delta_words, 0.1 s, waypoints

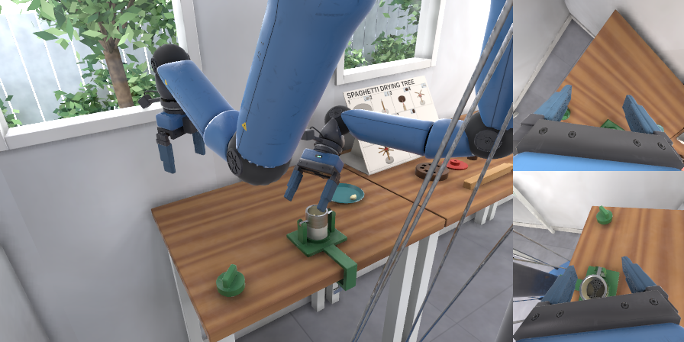R 89 410 677, -47 69 -56, -76 1 65, 82. L -193 301 725, -5 99 9, 55 -5 83, 94. Camera 532, -3 43 90, 100 7 0

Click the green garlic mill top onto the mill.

R left 40 down 10 near 30 ccw 2 L right 0
